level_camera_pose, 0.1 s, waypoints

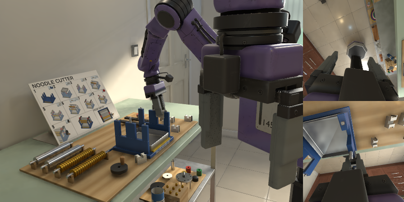R 26 322 1020, 21 97 -12, 51 0 86, 19. L 99 138 268, 0 100 0, -47 0 89, 94. Base. Camera 456, -1 26 97, 100 4 0
R506581505521597488551500586019 L525535317500600500453500589094 B500500500

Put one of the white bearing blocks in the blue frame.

R506590505520597488551500586000
